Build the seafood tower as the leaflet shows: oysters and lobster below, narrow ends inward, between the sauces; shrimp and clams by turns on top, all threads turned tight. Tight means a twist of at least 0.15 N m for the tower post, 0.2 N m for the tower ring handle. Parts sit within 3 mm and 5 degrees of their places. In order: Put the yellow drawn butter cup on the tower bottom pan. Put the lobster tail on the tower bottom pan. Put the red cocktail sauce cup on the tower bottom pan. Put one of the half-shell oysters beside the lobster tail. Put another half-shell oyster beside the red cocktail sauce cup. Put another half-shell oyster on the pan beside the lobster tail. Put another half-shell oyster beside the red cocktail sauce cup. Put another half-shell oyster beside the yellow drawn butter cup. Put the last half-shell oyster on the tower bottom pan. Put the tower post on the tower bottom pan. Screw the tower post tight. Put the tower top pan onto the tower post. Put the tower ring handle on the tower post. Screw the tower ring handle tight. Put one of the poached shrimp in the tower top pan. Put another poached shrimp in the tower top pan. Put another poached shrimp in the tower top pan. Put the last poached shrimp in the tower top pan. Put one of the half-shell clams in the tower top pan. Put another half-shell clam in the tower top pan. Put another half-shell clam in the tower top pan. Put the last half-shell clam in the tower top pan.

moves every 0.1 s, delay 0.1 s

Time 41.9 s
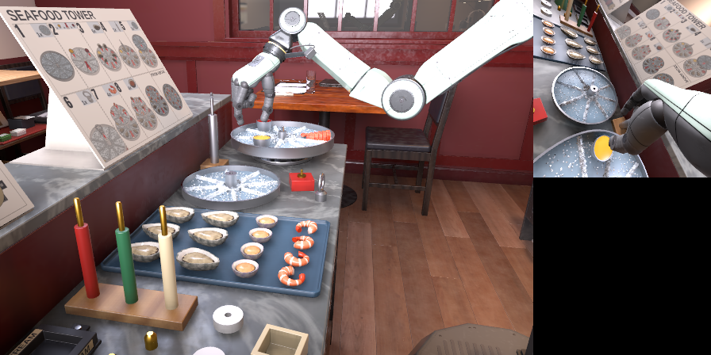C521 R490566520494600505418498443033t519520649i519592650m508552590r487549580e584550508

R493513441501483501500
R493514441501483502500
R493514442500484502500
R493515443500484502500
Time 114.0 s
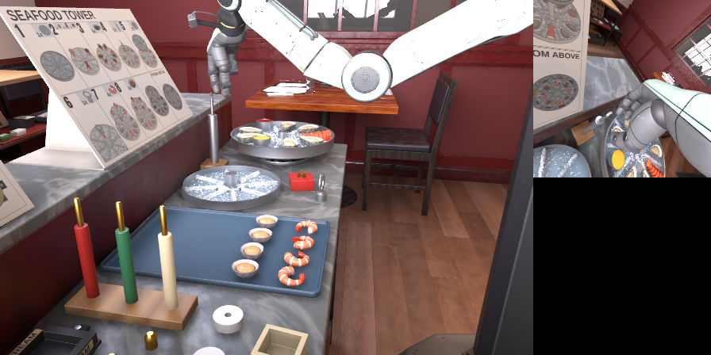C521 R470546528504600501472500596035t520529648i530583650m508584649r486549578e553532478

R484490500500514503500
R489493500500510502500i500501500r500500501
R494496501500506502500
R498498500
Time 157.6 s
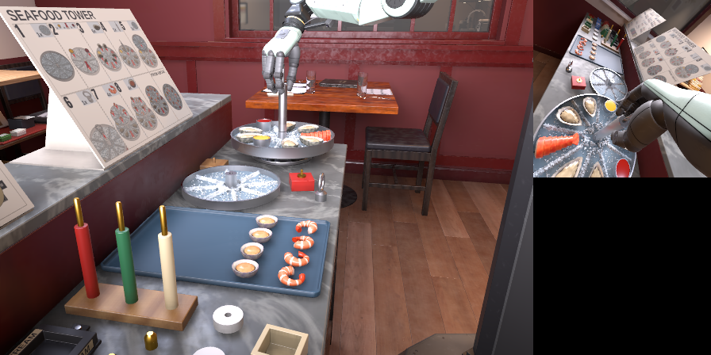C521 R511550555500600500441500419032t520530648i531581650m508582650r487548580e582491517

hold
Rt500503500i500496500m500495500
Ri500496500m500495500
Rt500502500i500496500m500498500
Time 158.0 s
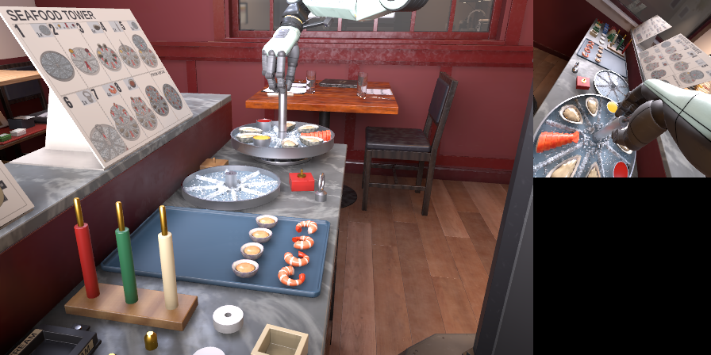C521 R512550555500600500445500417023t520534648i531577650m508576650r487548580e580488518

Rt500503501i500496501m500501500
Ri500501500
Rt500504501
Rt499505500
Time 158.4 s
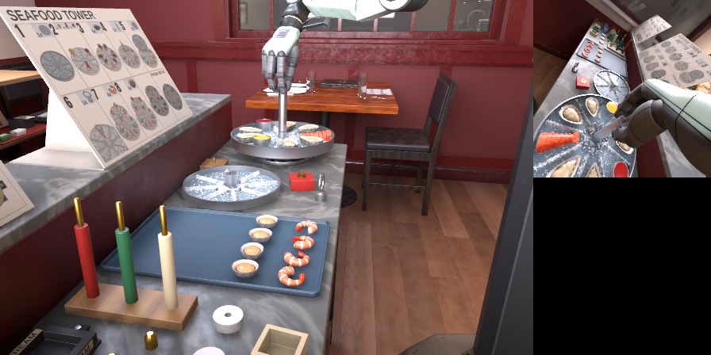C521 R511550555500600500444500417020t520537649i531575650m508577650r487548580e580488518

Rt499506500
Rt500504499i499497500m500497499
Rt501508497i499494499m500494498r500501497
Rt501513495i498492498m500492497r500500496
R500500500500505500500t501514495
R500500500500515500500t501515496i499493498r500500497
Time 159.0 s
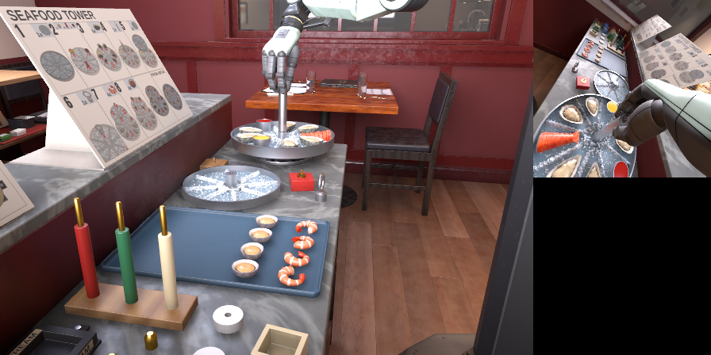C521 R512550555500600500444500417017t520539649i531575650m508576650r487549577e580488518

R500500500500523500500m499493498r500500497
R500500499500528500500r500500497
R500500499500530500500r500501497
R500500499500531500500r500501497
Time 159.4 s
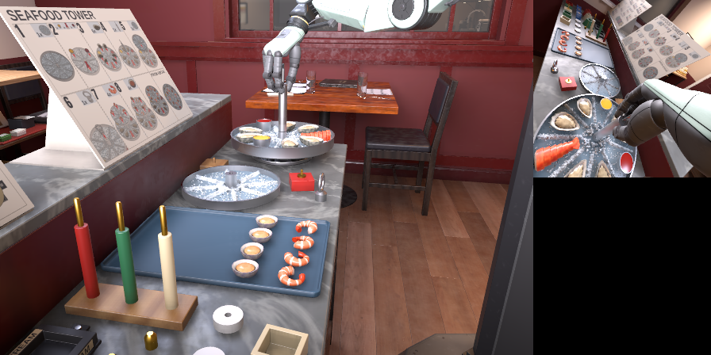C521 R512550555500600500421500438016t520540649i531575650m508575650r487548573e587500512

R500500499501534500500
R500500499501537500500r500501497
R499500499500538500500
R499500499500538501500
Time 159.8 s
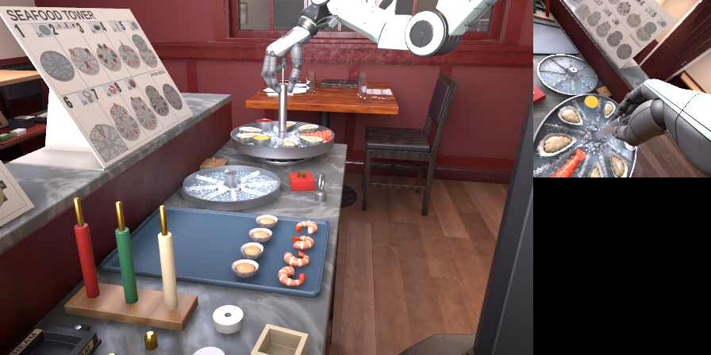C521 R512550555501600500401501485016t519540649i531575650m508575650r487550570e595513501

R499500499501537501500r500501498
R499500500500536500500
R499501500500535500500
R499501500501535500500
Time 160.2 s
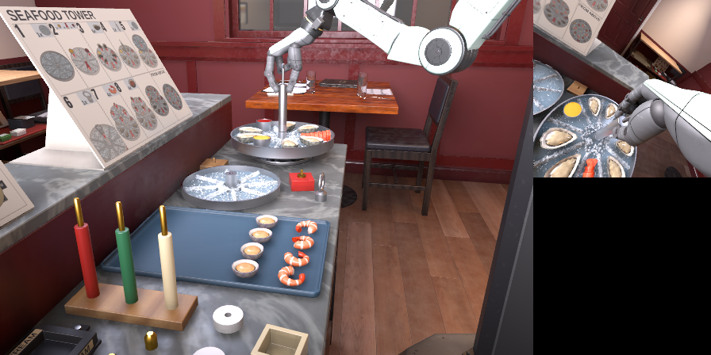C521 R512550554500600500409500541016t519539649i531574650m508575650r487551567e599521489

R499500500501535499500
R498501500500535499500
R498501500500535500500
R499500500500535500500
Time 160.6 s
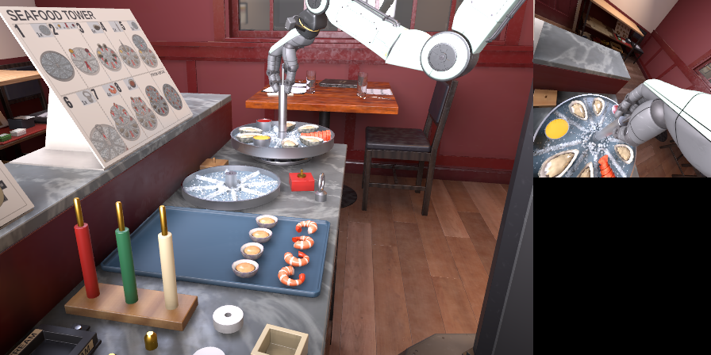C521 R511550554500600500443500582016t519539649i531574650m508575650r487551567e597522483

R499500501500536499500
R498501501500537499500
R499501501500538499500
R499501501500539499500
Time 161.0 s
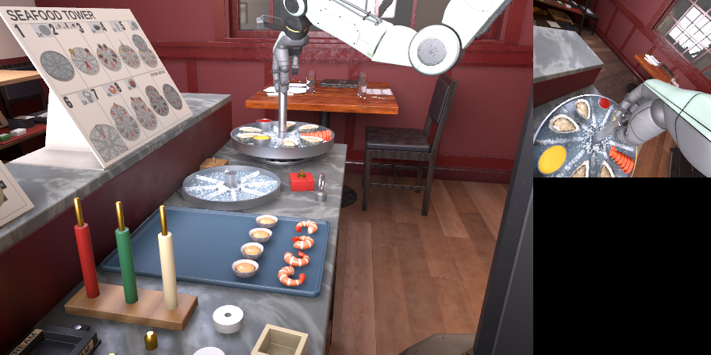C521 R511550554499600500494500600016t519539649i531574650m508575650r487551567e588518482

R499501501499540499500
R499500501499537499500t503515495r500501500
R499500501499532499500
R500500501499530499500
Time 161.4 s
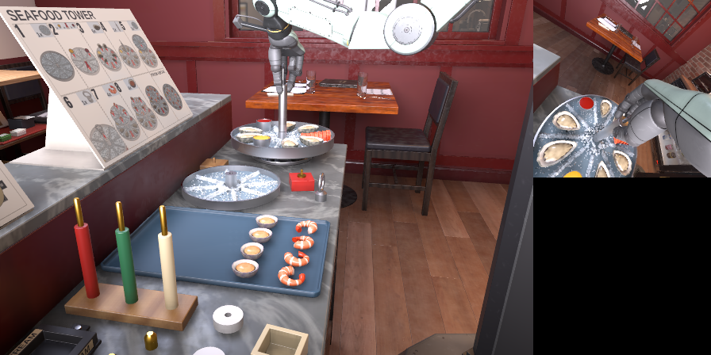C521 R511550554499600501550500587016t519539649i531574650m508575650r487551567e574507485

R500500501499529499500
R500500501499526499500
R500500501499523499500
R500500501499516500500
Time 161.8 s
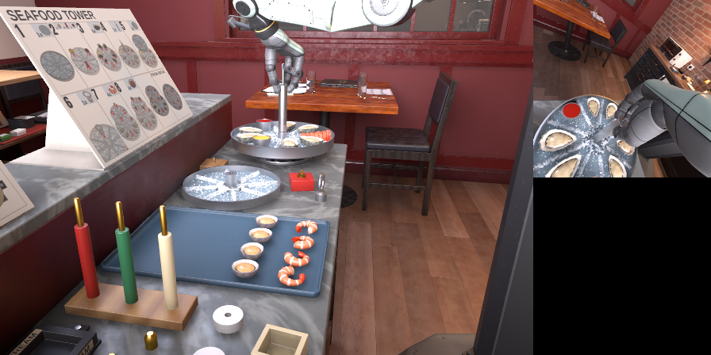C521 R510550555500600501582500558016t519539649i531574650m508575650r487552567e564494492

hold
hold
Rt503513496m500494497
Rt501506499i499498499m500497499
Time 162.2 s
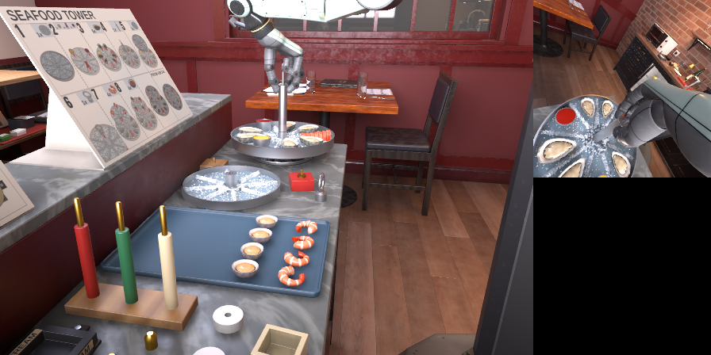C521 R510550555500600501589500546017t518539649i531574650m508575650r487552567e560487494

Rt499500500i500501500m500500501
Rt500499500m500501500
Ri500501500
Rt501500500i500501500m500501500
Rt501499500i500502500m500502500
Rt501494500i500505500m500506500r500499502
Rt501492499i500505500m500507499r500498506
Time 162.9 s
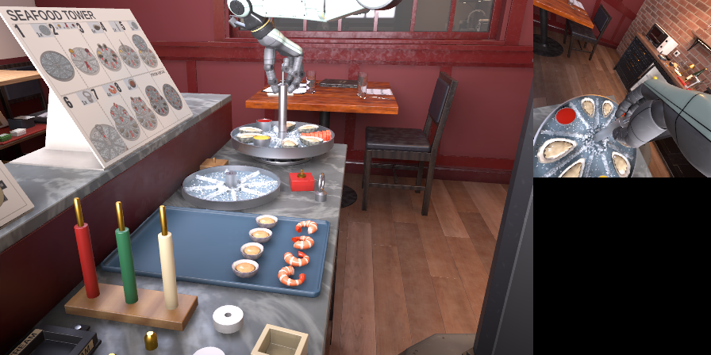C521 R510550555500600501589500546021t518537649i531576650m507578650r487552567e560487495

Rt501494500i500504500m500504500
Rt500498500m501500500r500499506
Rr500499506
Rr500499506
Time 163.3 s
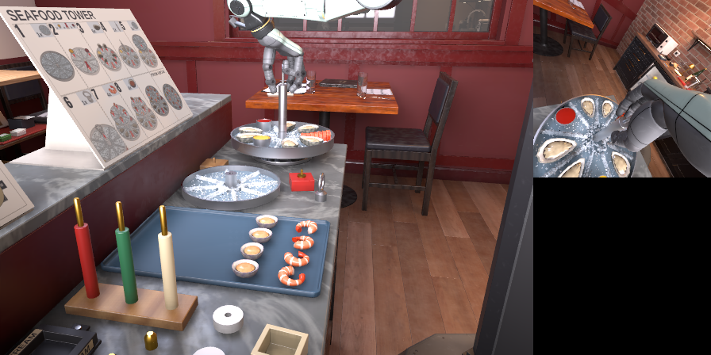C521 R510550555500600500589500546033t519530649i531581650m508583650r487550573e560487495

R500500500500493500500r500499504
R500500500500484500500
R501500499500478500500
R501500498500473500500
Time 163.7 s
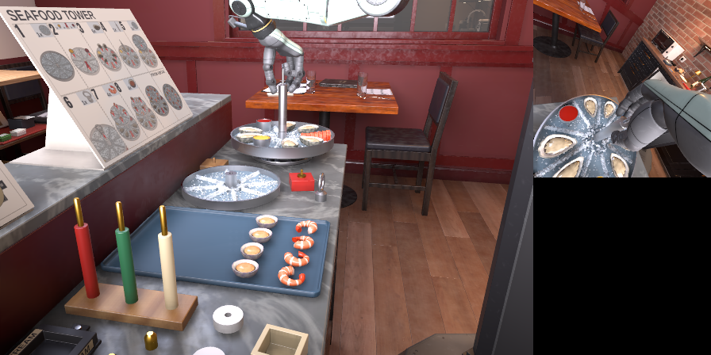C521 R510550555500600500583500556032t519530649i531581650m508582650r487549579e563492493

R501500499500469500500
R501500500501468500500
R501501500501465500500
R501501499500462500500
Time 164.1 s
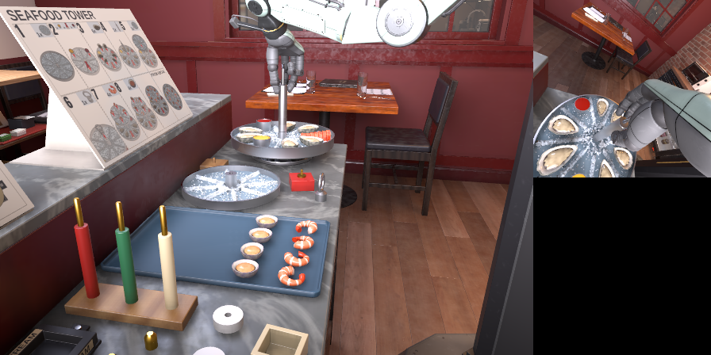C521 R510550555500600500550500587032t519530649i531581650m508582650r487549579e574507486

R501500499500461500500
R501500500500462500500
R501501500500462500500
R501501500500463501500
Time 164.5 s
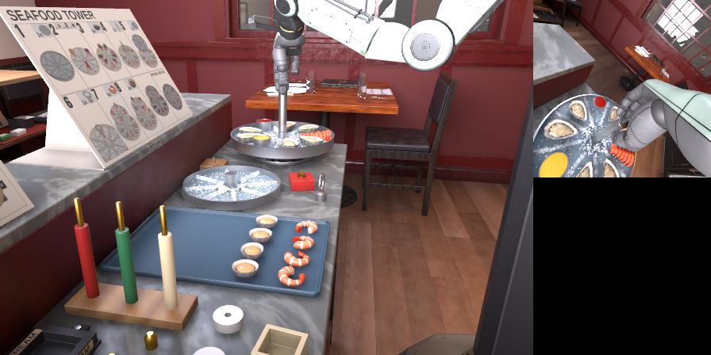C521 R511550554501600500494500600032t519530649i531581650m508582650r487549579e587518482

R501500500500464501500
R501500500499465501500
R501500500499466500500
R500501501499466500500
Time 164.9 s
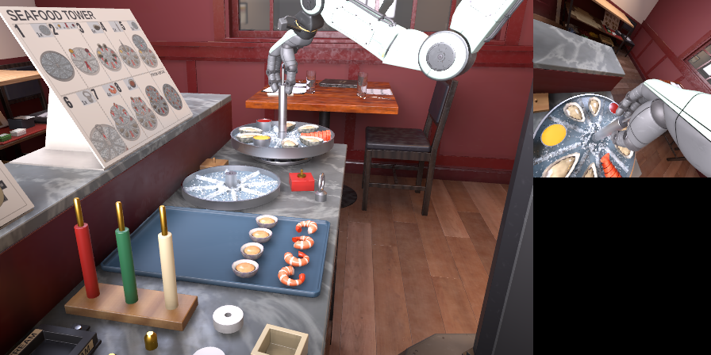C521 R511550554501600501442500581032t519530649i531581650m508582650r487549579e597522483

R500501501499465501500
R500500501499465501500
R501500501499464500500
R501500501499464500500
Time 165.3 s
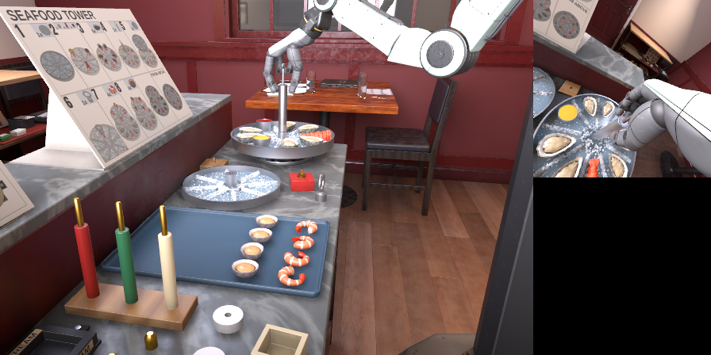C521 R511550555500600501409500541032t519530649i531581650m508582650r487549579e599521489

R500500501499463500500
R500500501499462500500
R500500501498462500500
R500500500498464499500
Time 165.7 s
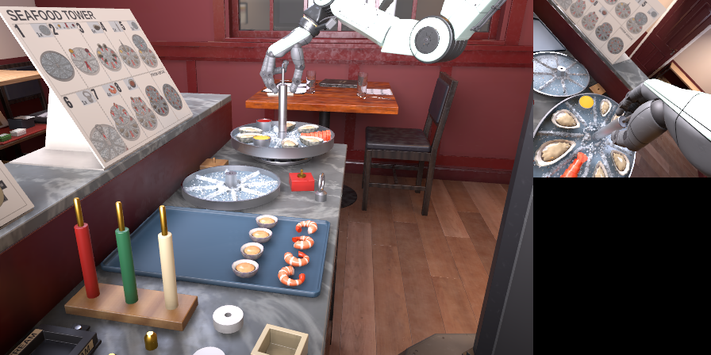C521 R512550555500600502401500485032t519530649i531581650m508582650r487549579e595514500

R500499501499467499500
R500499501500468500500
R500499500500470500500
R500499500499474500500
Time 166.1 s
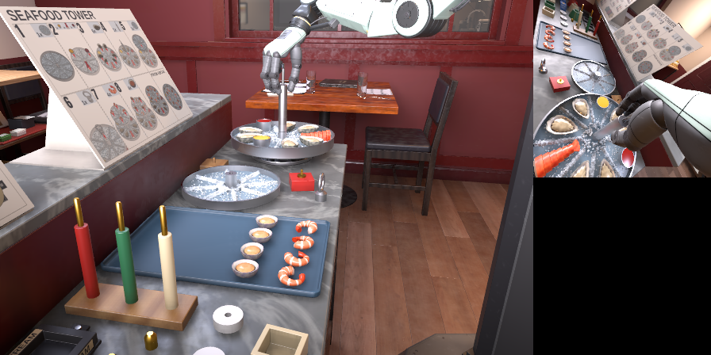C521 R512550555500600501422500438032t519530649i531581650m508582650r487549579e587500512

R500499500499479500500t500503500i500498500m500497500
R500499500500489500500t500505500i500495500m500495500
Rt500505500m500495500
Rt500505500i500495500m500495500
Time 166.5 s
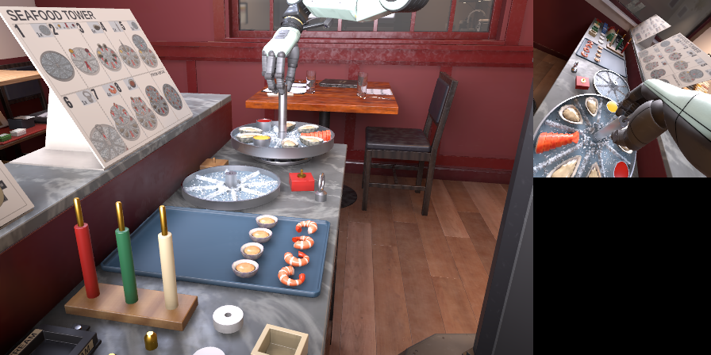C521 R511550555500600500444500417027t519533649i531579650m508579650r487549579e580488518

R500499499500500499500t500504500i500495500m500495500
R500500500t500504500i500495500m500499500
R500500500500500500500t500501500i500499500m500498500
Rt501506498i499498499m499496498r500500499
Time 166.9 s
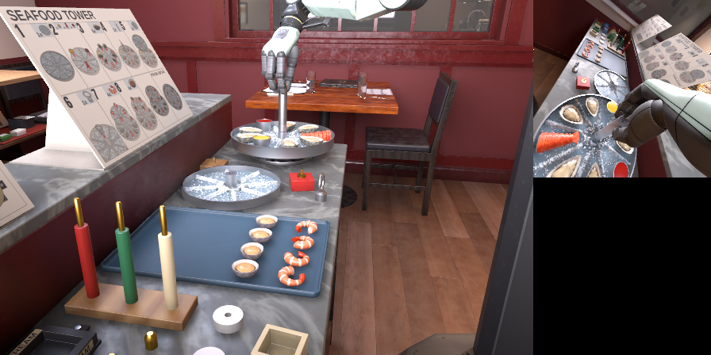C521 R511550555500600500445500417019t519537649i531575650m509575651r487549579e580487518

R501500500t501511497i499495498m499493497r500500496
Rt501509497m500495497
R500500500500503500500t501509498m500494498r500500496
R500500500500512500500r500500497
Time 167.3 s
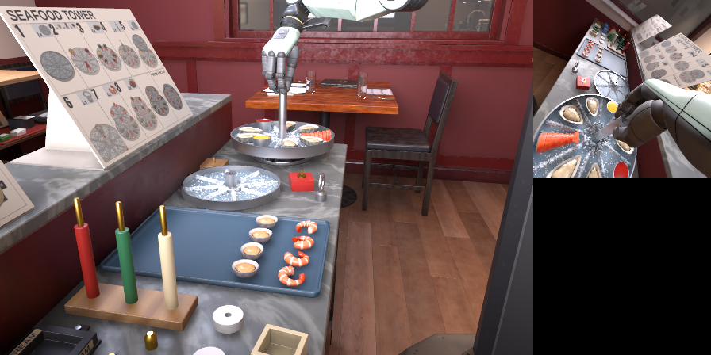C521 R511550555500600500444500417017t520539648i531574650m508575650r487549576e580488518

R501500500500521500500r500500497
R501500500500526500500t501510497r500501497
R501500500500530500500t501511497i499494499m500494498r500501497
R500500500501532500500t501512496i499493498m500493497r500501497
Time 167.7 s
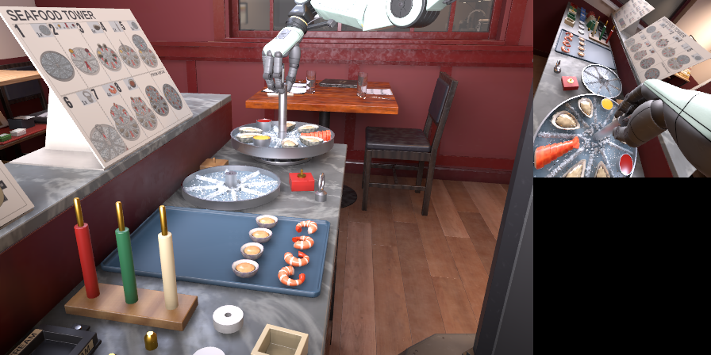C521 R512550555501600500424500435016t519539648i531574650m508575650r487549572e586498513

R500500499501533501500t501513496r500501497
R500500499500536501500
R500500499500538500500r500501498
R500500499500538500500
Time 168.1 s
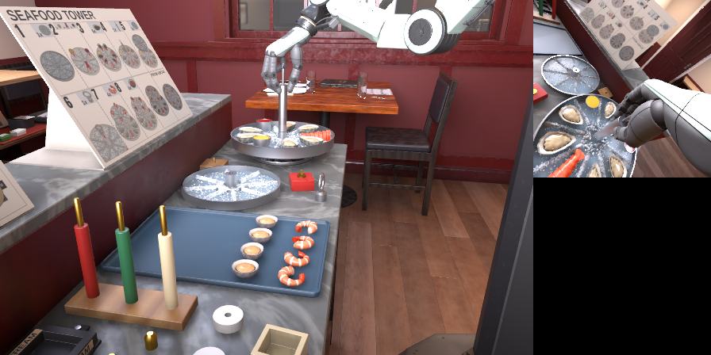C521 R512550555500600500402500481016t519539648i531574650m508574650r487550569e595512502

R500500499500536500500
R499500499501536500500
R499500499501536500500
R499500499500535500500
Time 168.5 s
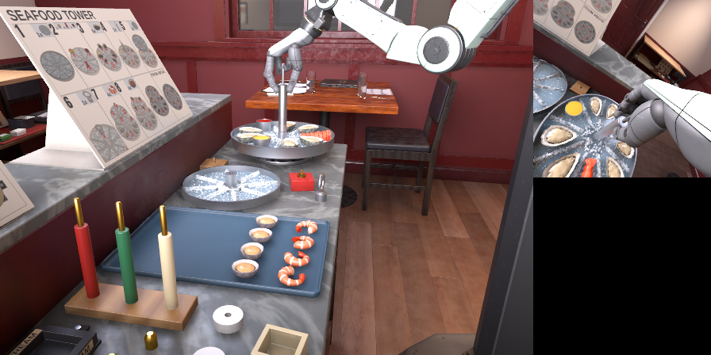C521 R512550555500600500407500537016t519539648i531573650m508574650r487551567e599520490

R499500500500534500500
R499500500501535500500
R499500500501535499500
R499500500500535499500
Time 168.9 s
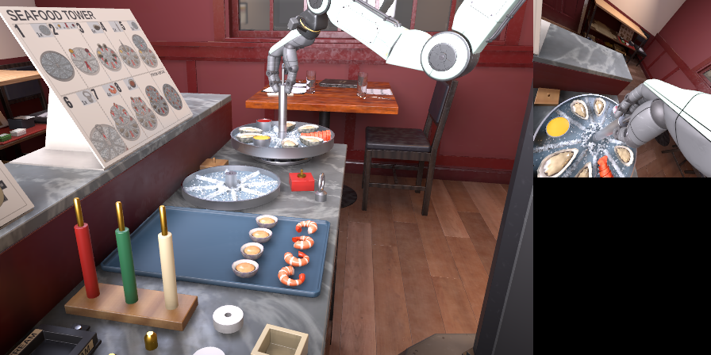C521 R511550554499600500439500579016t519539648i531573650m508574650r487551567e597522483

R498500500500536500500t503513496i498494498r500501500
R498500500500537500500
R499500500500537499500
R498500501500538499500
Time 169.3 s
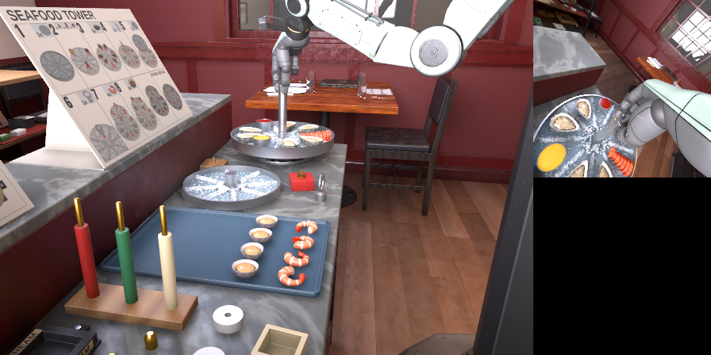C521 R511550554499600500490500599016t518538648i531573650m508574650r487552567e589519481

R498500501499540499500
R499500501499538499500
R499500501500534499500
R499500501500531499500
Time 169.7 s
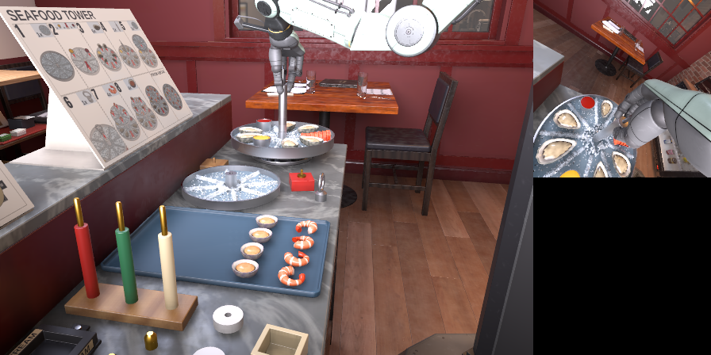C521 R511550555499600501546500589016t518538648i531573650m508574650r487552567e575508485

R499500501499530500500
R499500501499527500500
R499500501499524500500
R499500501499518500500t503508498i499497499m500496499
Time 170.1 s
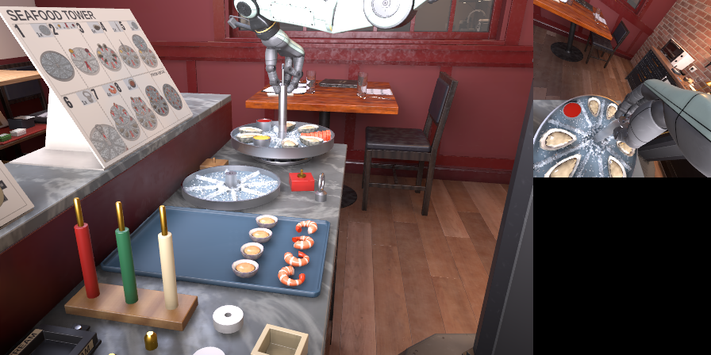C521 R511550555500600501580499560016t518538648i531573650m508574650r487552567e564495491

R499500501499509500500t500501500i500499500m500499500
Rt500499500i500501500m500501500
hold
Rt501499500i500501500m500501500
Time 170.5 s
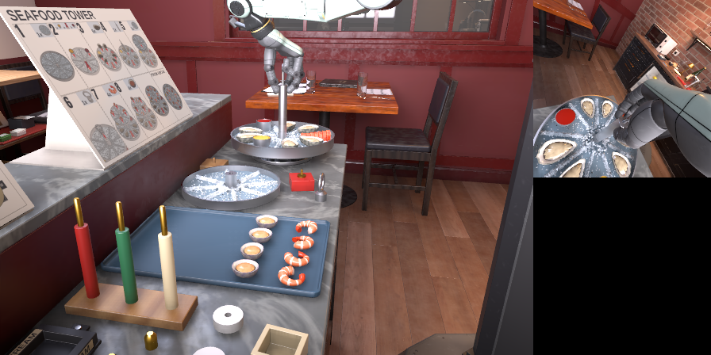C521 R511550555500600502589499545018t517537648i531574650m508575650r487552567e560487495

R500500500t501499500i500501500
Rt501495500i500504500m500504500
Rt501494500i500506500m500506499r500498505
Rm500506499r500497508
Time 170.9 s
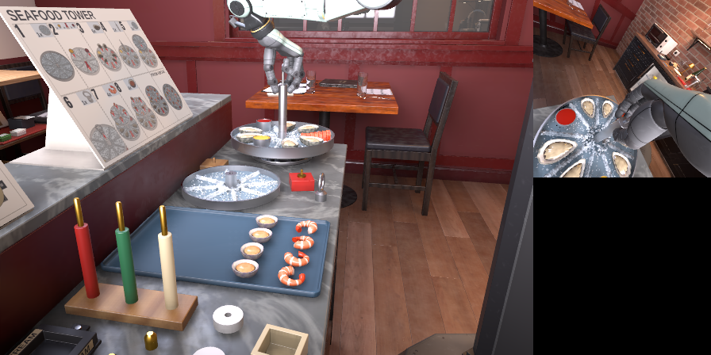C521 R510550555500600501589500545022t518535648i531576650m508578650r487552567e560487495

Rt501498500i500503500m500502500r500497508
R500500499499495500500r500499506
R500500499499486500500i500501500r500500504
R501500499500479499500r500500503
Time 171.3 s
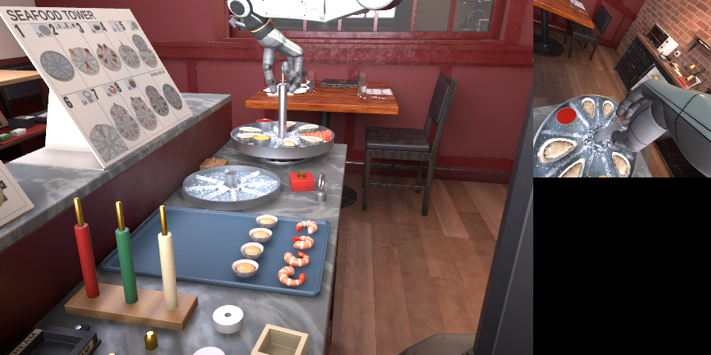C521 R510550555500600500588500548032t519531648i531581650m508582650r487548576e561488494

R501500499500474500500
R501500499500471500500
R501500499501469500500
R501501499501466500500
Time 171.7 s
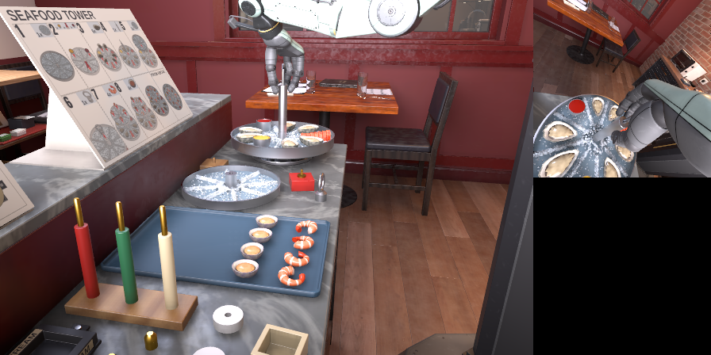C521 R511550555500600500563500577032t519531648i531582650m508582650r487548579e570502488

R501501500500463500500
R501500500500461500500
R501500500500461501500
R501501499500462501500
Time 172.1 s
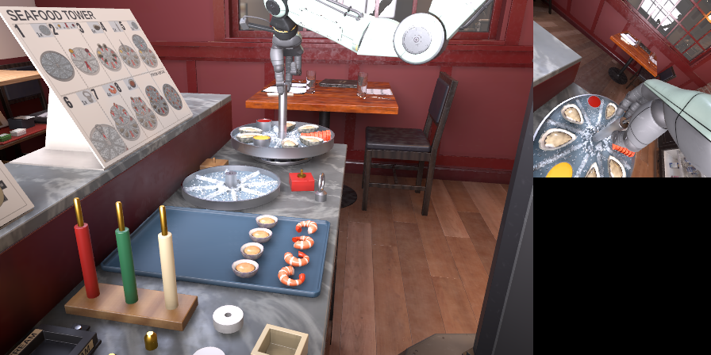C521 R511550555501600500513500599032t519531648i531582650m508582650r487548579e583515483

R501500500500463500500
R501500500500464500500
R500501500499465501500
R500501500499465501500
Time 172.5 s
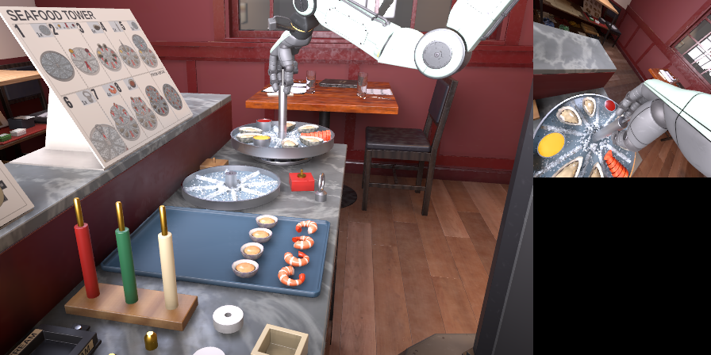C521 R511550554501600501457500590032t519531648i531582650m508582650r487548579e594521482

R500500501499465501500
R501501501499465500500
R501501501499465500500
R500500501499465501500
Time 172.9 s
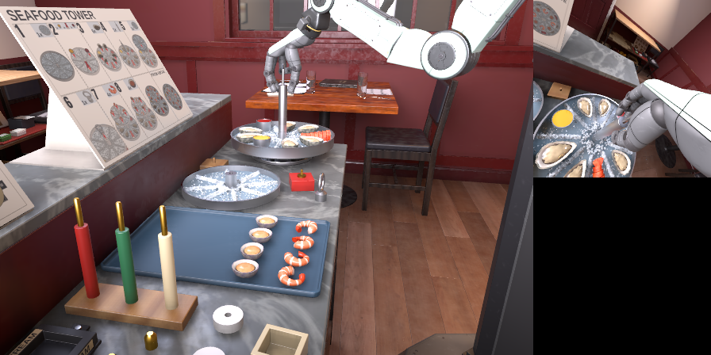C521 R512550554501600501417500556032t519531648i531582650m508582650r487548579e599522487

R500500501499464501500
R500500501499464500500
R500500501499463499500
R500500501498461499500
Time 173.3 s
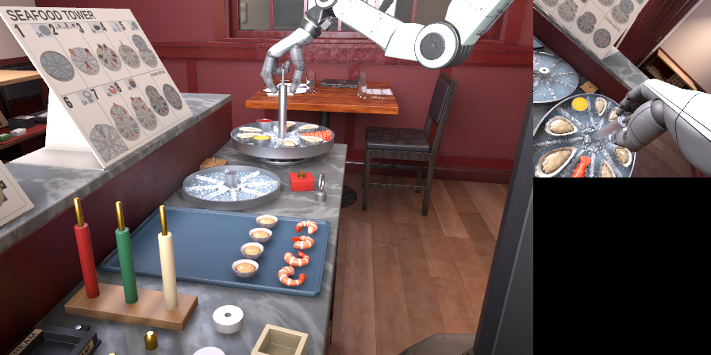C521 R512550555500600502400500504032t519531648i531582650m508582650r487548579e597517496

R500499501498463500500
R500499501499466500500
R500499500499468500500
R500499500499470500500
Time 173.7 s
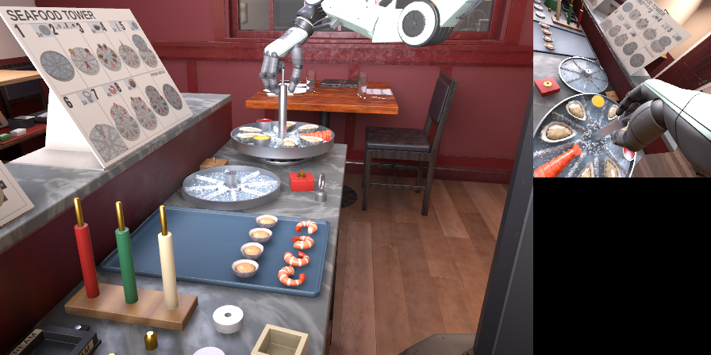C521 R512551555500600501413500451032t519531648i531582650m508582650r487548579e590505509

R500499500499473499500
R500499500500476499500
R500499500500485500500
hold
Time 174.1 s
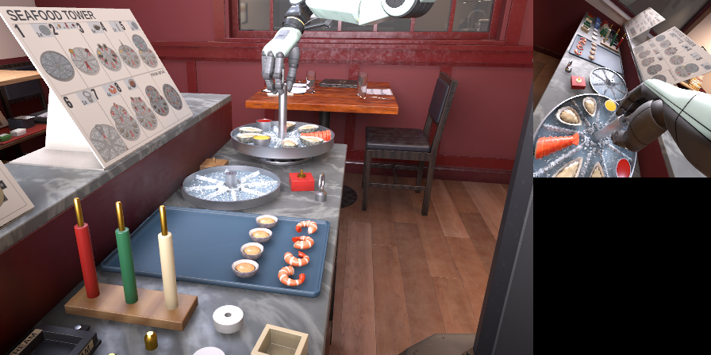C521 R511550555500600500441500419032t519531648i531582650m508582650r487548579e581489518

hold
Ri500499500m500499500
Rt500504500i500496500m500495500
hold
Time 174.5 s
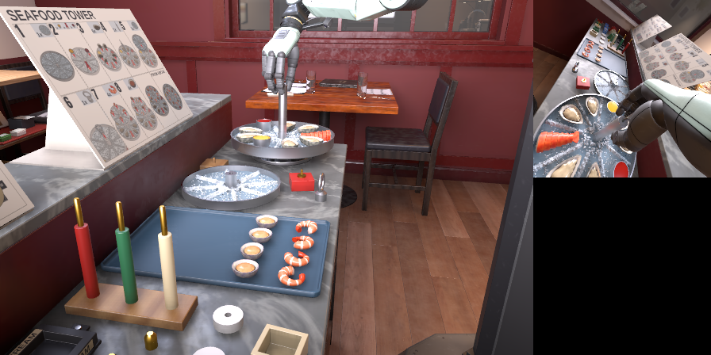C521 R512550555500600500445500417032t519531648i531581650m508582650r487548579e580487519

Ri500496500m500495500
Rt500503500i500496500m500495500
Rt500503500i500496500m500495500
Ri500499500m500499500
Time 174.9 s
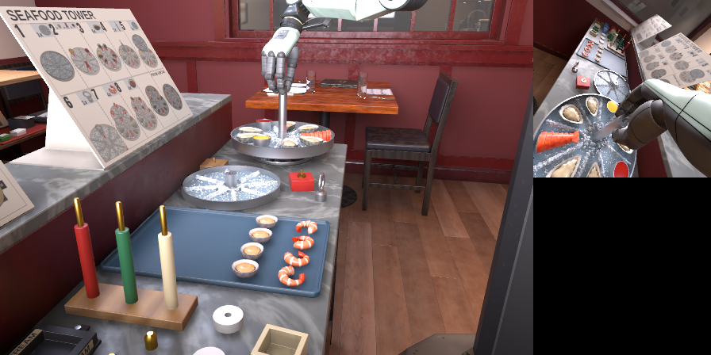C521 R511550555500600500444500417023t519535648i531577650m508576650r487548579e580487519

Rt500503501i500501500
Rt500501500i500498500m500498499
Rt501505499i499495499m500494498r500500499
Rt501510497i499492498m500492497r500500496
Rt501512497i499492498m499491497
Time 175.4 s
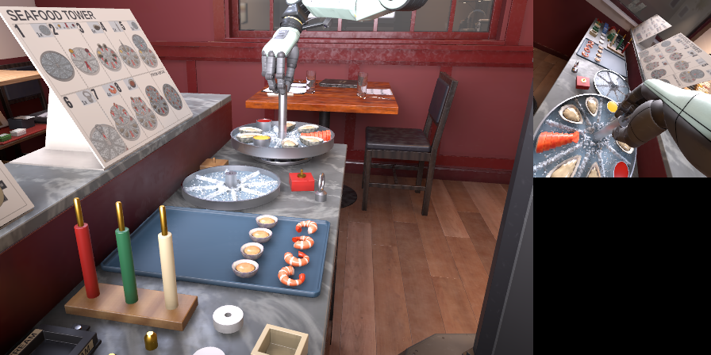C521 R511550555500600500444500417019t519537649i531576650m508575650r487548579e580487518

R501500500500501500500t501513496i499492498m499491497r500500496
R501499500500509500500r500500497
R501500500500518500500t501511497i499493498m500493498r500500497
R501500500500525500500t502512496m500493497r500501497
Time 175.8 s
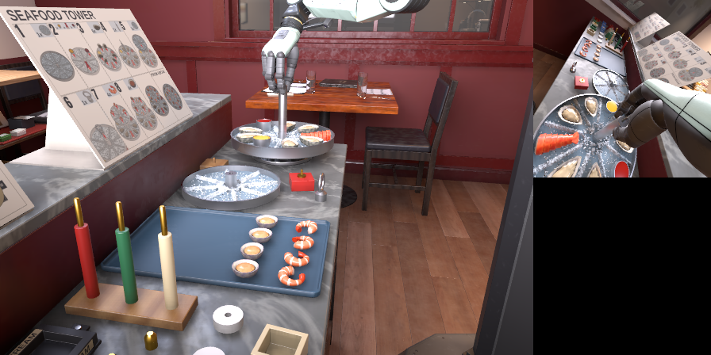C521 R511550555500600500440500420016t519538648i531574650m508573650r487549574e581490517

R501500500500529500500r500501497
R501500500501531500500r500501497
R501500499501533500500r500501497
R501500499500536500500
